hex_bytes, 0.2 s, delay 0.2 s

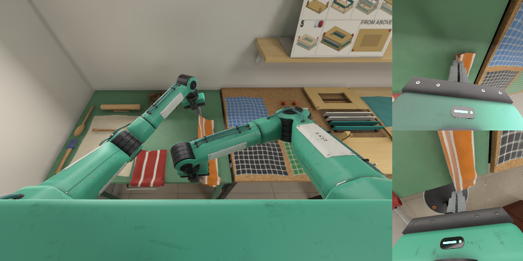R 17 634 201, 28 96 -1, 96 -28 -1, 3. L 15 635 558, 28 96 -1, 96 -28 0, 3. Base. Head 0 55. Camera 1507, 0 82 57, 100 0 0

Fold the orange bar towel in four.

7FC6DD8617057FE800F768066DF8646F28037E8F6F800800800800800
